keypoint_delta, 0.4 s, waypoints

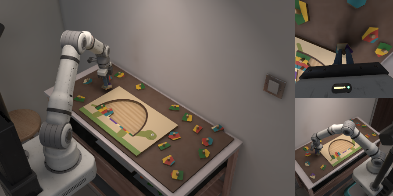R -273 1206 1594, 0 100 0, 26 -1 97, 11. Base. Camera 2068, -2 64 77, 100 3 0

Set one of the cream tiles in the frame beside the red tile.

R505483475499499512504499487 B500500500
